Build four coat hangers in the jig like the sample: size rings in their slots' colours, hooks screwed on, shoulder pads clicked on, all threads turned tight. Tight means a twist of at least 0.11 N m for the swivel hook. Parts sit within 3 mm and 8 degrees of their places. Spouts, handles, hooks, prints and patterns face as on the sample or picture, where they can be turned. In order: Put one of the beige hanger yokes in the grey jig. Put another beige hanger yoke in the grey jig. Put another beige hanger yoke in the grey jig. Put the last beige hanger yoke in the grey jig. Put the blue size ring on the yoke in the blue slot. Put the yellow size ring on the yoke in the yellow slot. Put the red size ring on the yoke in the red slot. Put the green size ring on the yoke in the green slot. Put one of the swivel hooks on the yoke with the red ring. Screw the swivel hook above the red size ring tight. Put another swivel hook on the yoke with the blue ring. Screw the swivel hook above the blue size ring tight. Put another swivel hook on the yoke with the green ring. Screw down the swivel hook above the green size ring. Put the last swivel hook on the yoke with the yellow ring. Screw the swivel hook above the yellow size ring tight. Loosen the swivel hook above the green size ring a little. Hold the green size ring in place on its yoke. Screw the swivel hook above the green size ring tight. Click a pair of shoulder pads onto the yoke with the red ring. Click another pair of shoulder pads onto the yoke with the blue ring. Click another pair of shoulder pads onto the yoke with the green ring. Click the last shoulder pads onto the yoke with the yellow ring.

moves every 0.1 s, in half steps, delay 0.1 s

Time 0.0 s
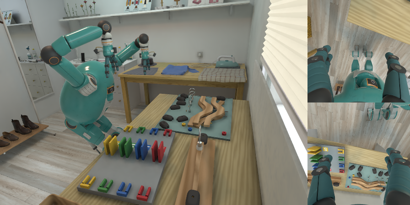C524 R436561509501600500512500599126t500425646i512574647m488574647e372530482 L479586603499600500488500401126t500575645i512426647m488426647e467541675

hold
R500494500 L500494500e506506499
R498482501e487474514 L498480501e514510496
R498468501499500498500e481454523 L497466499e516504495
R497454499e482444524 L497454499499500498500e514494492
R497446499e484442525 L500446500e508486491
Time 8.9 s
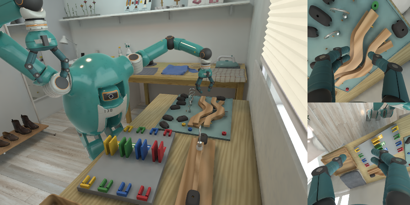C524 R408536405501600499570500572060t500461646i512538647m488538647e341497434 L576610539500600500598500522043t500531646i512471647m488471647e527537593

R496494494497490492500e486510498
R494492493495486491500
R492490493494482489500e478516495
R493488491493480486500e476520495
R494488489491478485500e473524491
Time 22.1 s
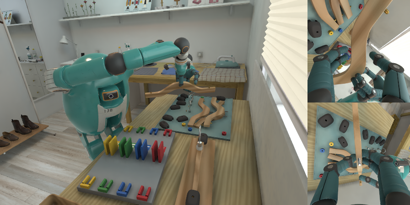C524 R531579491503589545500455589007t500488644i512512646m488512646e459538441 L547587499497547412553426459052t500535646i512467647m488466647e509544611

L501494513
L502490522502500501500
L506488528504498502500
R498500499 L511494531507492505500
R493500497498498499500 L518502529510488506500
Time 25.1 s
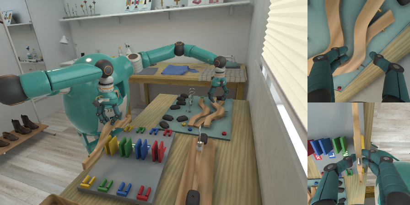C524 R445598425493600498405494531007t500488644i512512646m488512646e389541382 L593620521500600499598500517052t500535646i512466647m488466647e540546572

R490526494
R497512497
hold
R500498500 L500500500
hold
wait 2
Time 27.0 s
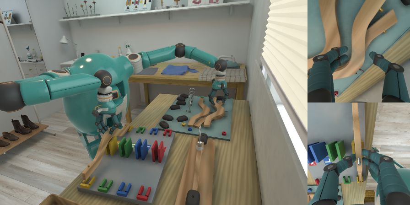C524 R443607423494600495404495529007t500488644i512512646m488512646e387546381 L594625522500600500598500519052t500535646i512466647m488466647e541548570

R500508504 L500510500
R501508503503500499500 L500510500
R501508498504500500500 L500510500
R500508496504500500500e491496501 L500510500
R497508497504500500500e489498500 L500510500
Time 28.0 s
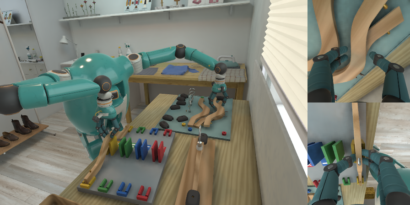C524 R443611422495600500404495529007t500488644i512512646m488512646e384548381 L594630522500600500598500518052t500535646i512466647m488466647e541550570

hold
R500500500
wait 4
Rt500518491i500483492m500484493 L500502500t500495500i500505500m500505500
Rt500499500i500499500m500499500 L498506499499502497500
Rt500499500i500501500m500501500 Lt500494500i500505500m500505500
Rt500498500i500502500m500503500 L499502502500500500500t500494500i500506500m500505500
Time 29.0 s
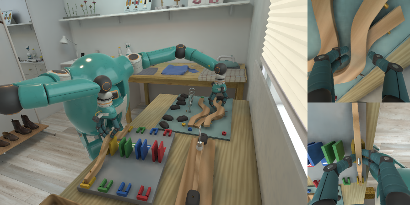C524 R443611422494600500404495529009t500487645i512513647m488513646e385548381 L594631522500600500598500518046t500532646i512469647m488469647e541550570

Rt500497500i500503500m500503500 Lt500494500i500506500m500505500
Rt500493500i500508500m500507500 Lt500494500i500506500m500505500
Rt500493500 Lt500500499i500501500m500505500
Ri500505500 Lt500491497i500507498m500506498
Lt500476490i500518493m500517494
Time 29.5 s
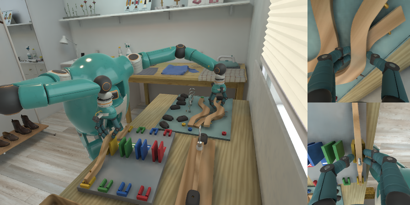C524 R443611422494600500404495529023t500480645i512520647m488520647e385548381 L594631522500600500598500518035t500526646i512474647m488474647e541550570

Lt500463481i500529488m500527489
Rt500500501 Lt500460478i500531487m500530487
hold
Rt500498501i500501500m500502500 Li500531487
R500496500t500498500 L500494500t500462480
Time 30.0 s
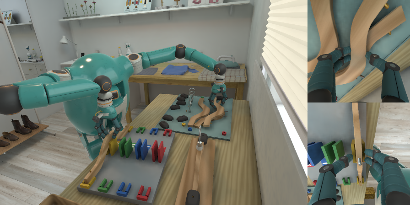C524 R443611422494600500404495529027t500477646i512522647m488521647e385548381 L594631522500600500598500518031t500524644i512476646m488475646e541550570

R500490500m500501500 L500486500
R502478501500502500500 L499474497499502497500
R505464504502504501500 L493464495497504497500
R515452511502506501500 L485456494492508494500
R527448520504510502500 L477454493488514493500
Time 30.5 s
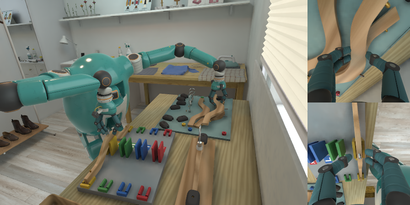C524 R444605423494600500405494531030t500476646i512522647m488523647e385545381 L593625521502600498599498516031t500524645i512476646m488475646e540548572

R542452530505518504500 L470456488484520491500
R554458537507522505500 L467460484480522490500
R562466543508526506500 L465464486479524489500
R566472549510530506500e576486520 L461466484477524486500
R570476550510530506500e579484528 L461468484477524486500
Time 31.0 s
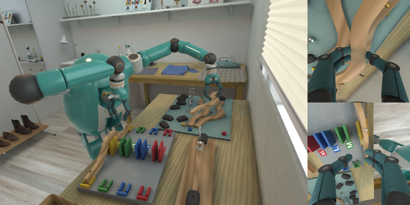C524 R458593433491599508413488548030t500476646i512523647m488523647e400541384 L584614517511597480599488497031t500523645i512476646m488475646e533541584

R572476551508530506500 L461468484479524489500
R570476550508530506500 L463470485479524489500
R570478550510530506500 L463476485479524487500
R570476550510530506500 L461474484477524486500
R570476550508530506500 L461474484477526488500
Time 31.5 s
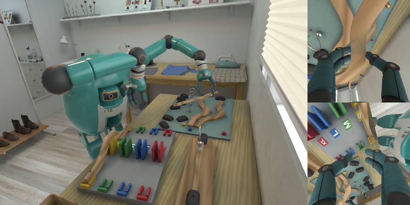C524 R477587448489597520432478570030t500476646i512523647m488523647e421538393 L574606512516589458594473479031t500523645i512476646m488475646e524536595

R570476550508530506500 L463476485477526486500
R570476550509530504500 L463476485477524486500
R570476550511530505500 L461476484479524487500
R570476550508530506500 L463476485479524487500
R570476550508532506500 L463476485479526489500e478508521
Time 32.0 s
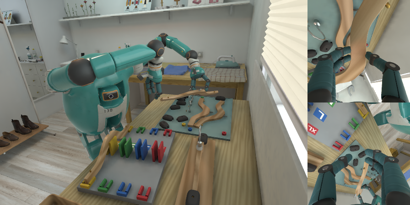C524 R497580462491595531456468584030t500476646i512523647m488523647e437536405 L563598507515576437582455465031t500523645i512476646m488475646e515533603

R570476550508532506500 L464476483479526489500e481514520
R570476550510530506500 L464476483479524487500e484516517
R570476550511530505500 L464476483479524487500
R568476550509530504500 L464474483477524486500
R566480549508528506500 L463478485479524487500
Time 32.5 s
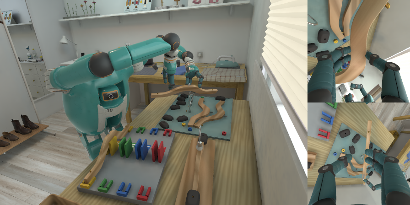C524 R516573476496591542484458589030t500476646i512523647m488523647e449534422 L553591502507560420567438459031t500523645i512476646m488475646e510536608

R559480541507526505500 L469480487483522489500
R547484534506522502500 L474484489486520492500
R532490522504514502500 L480488490490514494500
R521494513504508502500 L490492494493508495500
R510496506 L494496498496504498500
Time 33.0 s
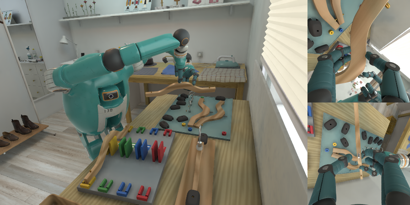C524 R529569486501588547502453588030t500476646i512523647m488523647e457534440 L546587499498548412554427458031t500523645i512476646m488475646e508541611

R504498502501502498500
R500500500
hold
Lt500463480m500531486
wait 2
R499506502498498499500
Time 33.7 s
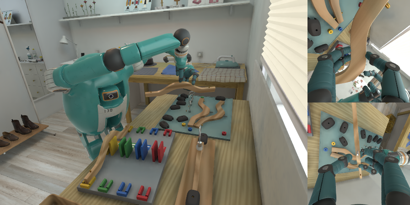C524 R530568486502588547503453588030t500476646i512523647m488523647e458534442 L546586499497547412553426458031t500523644i512476646m488475646e508541611

R500516504499498497500
R501526509499498497500
R501532513499498497500
R500534515499498497500
R501530513t500505500i500495500m500495500
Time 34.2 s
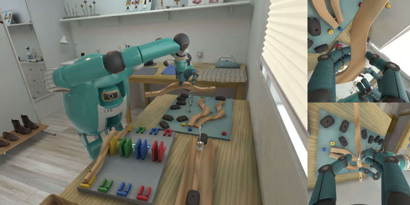C524 R530575489503589546501454589030t500476646i512523647m488523647e458536440 L546586498497547412553426458031t500523644i512476646m488475646e508541611

R502520512i500494500
R501512509t500505500i500494500m500495500
R498506504t500505500i500494500m500495500
R500502500t500505500i500494500m500495500
R501500498t500505500i500494500m500495500
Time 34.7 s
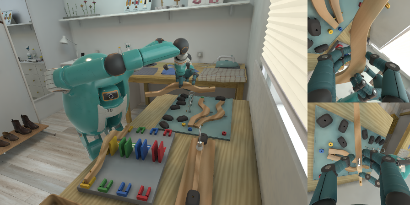C524 R530579491503589546500454589017t500482646i512515647m488516647e458538440 L546587499497547412553426458031t500523644i512476646m488475646e508541611

Rt500505500i500494500m500494500
Rt500501500i500499499m500494500
Rt500508497i500492497m500494498
Rt500523488i500481491m500483492
Rt500535477i500472484m500474484
Rt500537474i500469482m500471483 L500500500t500471487i500524491m500524491
Rm500471483 Lt500490497i500509498m500509498
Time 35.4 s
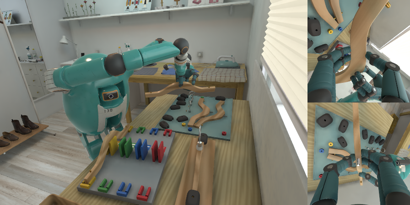C524 R530579491503589546500454589008t500487645i512511647m488512647e458538440 L546586498497547412553426458031t500523644i512476646m488475646e508541611

Lt500501500i500499500m500499500
Rt500536476 Lt500502500i500498500m500498500
Lt500503500i500497500m500497500
Lt500503500i500497500m500497500
Lt500508500i500493500m500493500
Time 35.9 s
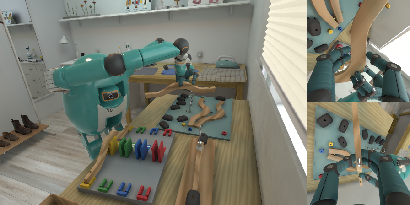C524 R530579491503589546500454589007t500487645i512511646m488512646e458539440 L546587498497547412553426459037t500527645i512473647m488472647e508541611

Lm500495500
Lt500505501
hold
L499500502
L500498506t500501500
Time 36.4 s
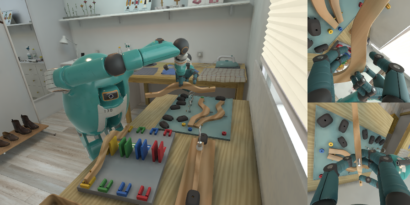C524 R530579491503589546500454589007t500487645i512511646m488512646e458538440 L546586498497547412553426458051t500535646i512466647m488467647e508541611

L500494511
L502490520500498500500
L503488529502496501500
L506494533507494505500
R497500497500498500500 L510502532510490506500
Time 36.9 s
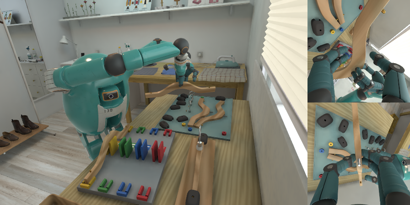C524 R530579491503589546500454589007t500487645i512511646m488512646e458538440 L546584504498548412554427459052t500535646i512466647m488467647e504541613

R488500487498492499500 L515512528513484510500
R478498476496488498500 L517520522517478511500
R464496461493482495500 L519526517521476513500
R453496451492474494500 L520530515523476514500
R446496443491470496500 L522530515523476514500
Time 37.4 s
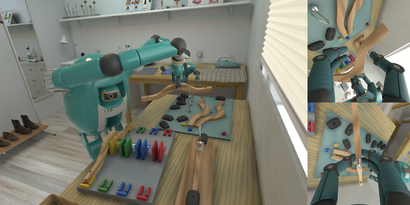C524 R524579484500590543489458590007t500487645i512511646m488512646e456537433 L551590511507562422569440459052t500535646i512466647m488467647e501535613

R441498439491468496500 L522530515523476514500
R440498436489468495500 L521530517521474513500e517482481
R440496436489468495500 L521532517520474515500
R439496438491468496500 L524532516522474515500
R441496437491468496500 L524532516523474514500
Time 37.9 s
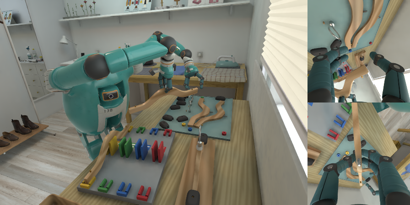C524 R508578467493594532460467586007t500487645i512511646m488512646e446535417 L557599516514578439585459467052t500535646i512466647m488467647e506529608

R441496437489468495500 L524532516523474514500
R439498438489466495500 L523530518523474514500
R439500438489466495500 L523530518523474514500
R441502437489468495500 L524532516523474514500
R441504439489468495500 L522532515520474515500
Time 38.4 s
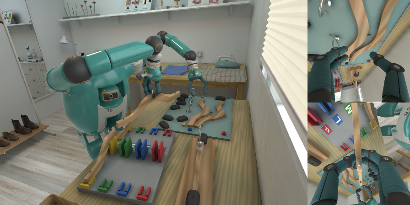C524 R491578449489597520434478572007t500487645i512511646m488512646e434533403 L563608521515591461595476481052t500535646i512466647m488467647e514529602

R439508438489468495500 L522532515520476515500
R439512438489468495500 L522532515523476514500
R440520436489468495500 L522532515523476514500
R443530440491468496500 L524532516523476514500
R444542442491470496500 L524532516521476513500
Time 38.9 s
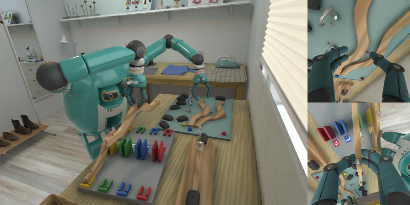C524 R474582431490599506414488550007t500487645i512511646m488512646e418535392 L569617526508598483600492501052t500535646i512466647m488467647e524535595

R450556449491474496500e440522471 L521528513519478512500
R455564458493478497500e447526476 L515524511516482509500
R466564467494482498500t500535477m500470483e456528480 L511518509512488507500
R477558478496486498500e472522489 L508510506507492503500
R486542486496492498500e483516493 L504504502504496502500
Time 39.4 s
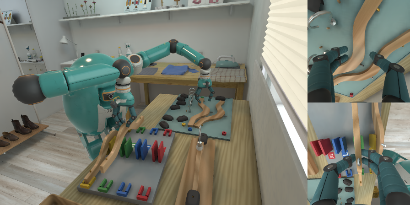C524 R462598419492600497405494531007t500487645i512511646m488512646e402542384 L574624529500600499599500517052t500535646i512466647m488467647e532543588

R492524493498496499500
R494514498
hold
hold
hold
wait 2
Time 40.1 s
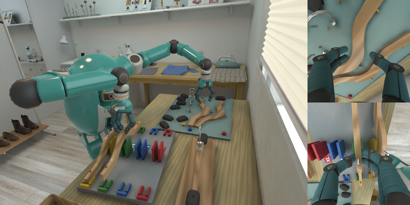C524 R461603418493600496404494528007t500487645i512511646m488512646e400545383 L574624529500600500598500518052t500535646i512466647m488467647e532544587

hold
R500500500498500499500 L499502502
R501504498499502497500 L499504502
R501506498499502497500 L500508500
R498506499499502497500 L500510500
R498506499 L499510502
R500506500498500499500 L499510502
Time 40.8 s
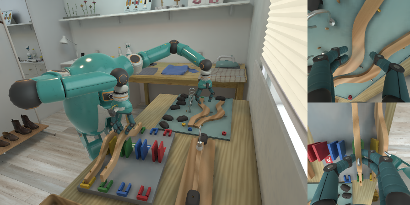C524 R461605417494600495404496529007t500487645i512511646m488512646e399545383 L574625529500600500598500518052t500535646i512466647m488467647e532544587

R500506500 L499512502
R499506502 L499512502
R500508500 L500512500
R500508500 L500510500
R501508503 L500510500
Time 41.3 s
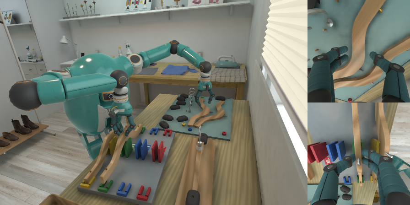C524 R461607417495600494404497529007t500487645i512511646m488512646e399546383 L574628530500600500598500518052t500535646i512466647m488467647e533545587

R502506505 L500510500
R500506504503500499500 L500510500
R499508502 L500508500
R501508498503500499500 L500508500
R499508497504500500500m500470482 L500510500
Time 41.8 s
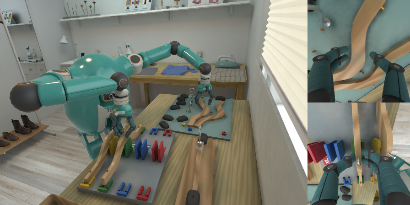C524 R461609418495600495404497529007t500487645i512511646m488512646e399547383 L574631530500600500598500518052t500535646i512466647m488467647e533546586

R499508497 L500510500
R499508497503500499500 L500508500
R499506497503500499500
R499506497503500499500 L499502502
hold
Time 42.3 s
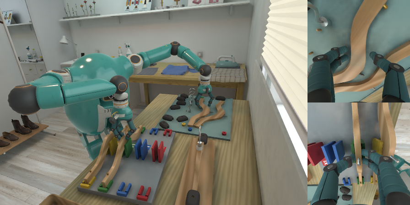C524 R461611417496600498404496529007t500487645i512511646m488512646e398549382 L574633530500600500598500518052t500535646i512466647m488467647e534547586

L500502500
hold
hold
R500500500
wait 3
Rt500529483i500475487m500475486 L500502500t500497500i500503500m500503500
Rt500512495i500490496m500490496 L501506498500502500500t500495500i500505500m500505500
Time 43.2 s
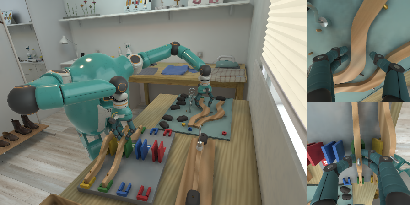C524 R461611417496600499404496529007t500487645i512511646m488512646e397549382 L574633530500600500598500518052t500535646i512466647m488467647e534547586

Rt500499500i500501500m500501500 Lt500495500i500505500m500505500
Rt500498500i500502500m500502500 Lt500495500i500505500m500505500
Rt500497500i500502500m500502500 Lt500495500i500505500m500505500
Rt500497500i500503500m500503500 Lt500495500i500505500m500505500
Rt500492500i500508500m500507500 Lt500495500i500505500m500501500
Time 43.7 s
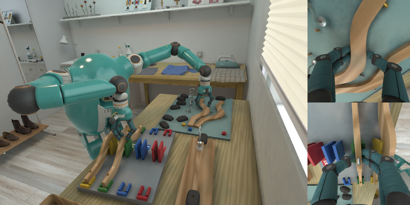C524 R461611417496600499404496529013t500484645i512514647m488514647e397549382 L574634530500600500599500517039t500529646i512473647m488473647e534547586

Rt500494501 Lt500499500i500501500m500501500
Lt500485495i500511497m500512497
Rt500499500i500502500 Lt500471486i500523491m500524491
Lt500461478i500532486m500532486
Lt500463480
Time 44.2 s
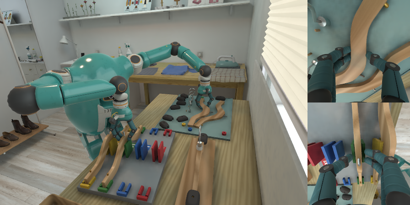C524 R461611417496600499404496529027t500478646i512522647m488521647e397549382 L574634530500600500599500517032t500525645i512476646m488475647e534547586

Rt500498500i500501500m500502500 Lt500463480m500532487
R500496500 L500494500m500532486
R500492500 L500484500
R502480501500502500500 L498470499
R505468504502504501500 L498456499
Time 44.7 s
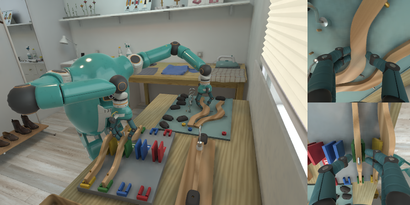C524 R461610417496600499404496529030t500476645i512522647m488523647e397549382 L574632530500600500599500517031t500523644i512476646m488475646e534547586

R513458512502508501500 L497436497498502499500
R522452520503510503500 L496424494494506498500
R531450530505516504500 L492422493492510494500
R539456537507520505500 L487430488490512494500
R545464544508524506500 L485442485484516491500
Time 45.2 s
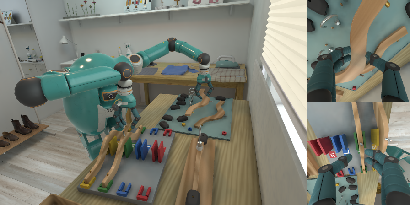C524 R466598423494600503408493540030t500476645i512523647m488523647e403544384 L572614528503600496599497512031t500523644i512476646m488475646e530540590

R549470548508526506500 L482458482482520491500
R551474549508528506500 L478470480481522488500
R553478550508528506500 L479478478479524487500
R553478550508528506500 L477482478477524486500
R552478552510528506500 L476484479477524488500
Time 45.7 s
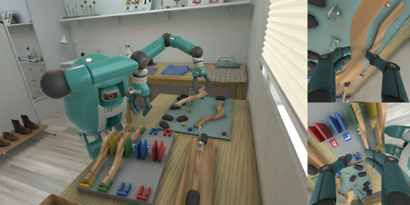C524 R480590437490599513422485561030t500476645i512523647m488523647e419541391 L567604522512597477599486493031t500523644i512476646m488475646e522533596

R552478552511528505500 L476482479479524489500
R551478549509528504500 L479482478479524487500
R551476549508526506500 L477482478477524486500
R553478550508528506500 L477480478477526486500
R552478552508528506500 L479482478477526486500e477502519
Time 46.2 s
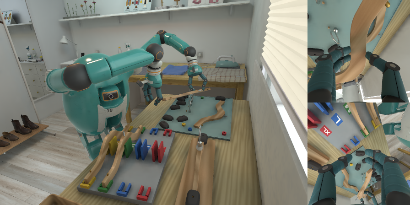C524 R495584451490596524441474577030t500476645i512523647m488523647e433539401 L561599516516588454592470476031t500523644i512476646m488475646e513527602

R550478551508528506500e538486544 L479484478477524486500
R550478551508528506500 L477482478477524488500
R551476549509528504500 L477482478479524489500
R551480549510528506500 L477484478479524487500
R552478552510528506500 L479484476477526486500
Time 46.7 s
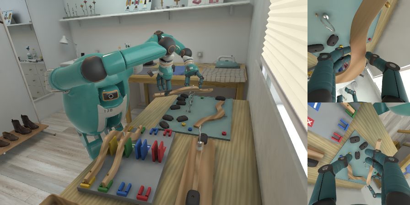C524 R509577465493594535466465587030t500476645i512523647m488523647e445536414 L555594509513574434580453463031t500523644i512476646m488475646e508528606

R552478552508528506500 L479484476477526486500
R552476552508528506500 L479482478479524487500
R549478548509526504500 L479482478479524487500
R546480545509526504500 L479484478479524487500
R542482539507522505500 L480486479481522488500
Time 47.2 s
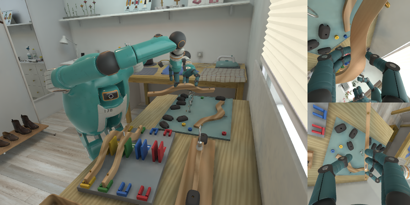C524 R523571479498590544491456589030t500476645i512523647m488523647e454535430 L549589502505557418564435458031t500523644i512476646m488475646e507534610

R532486533505518504500 L485488483485518489500
R521490524504512502500 L489492489490514494500
R514494512502508501500 L492496493493508497500
R507498505 L497498497496504498500
L498498499
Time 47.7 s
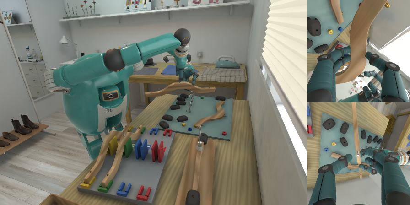C524 R530568486501588547504453588030t500476645i512523647m488523647e458534442 L546587498498547412553426459031t500523644i512476646m488475646e508539611

hold
R501500498
hold
hold
hold
R499506502501498498500
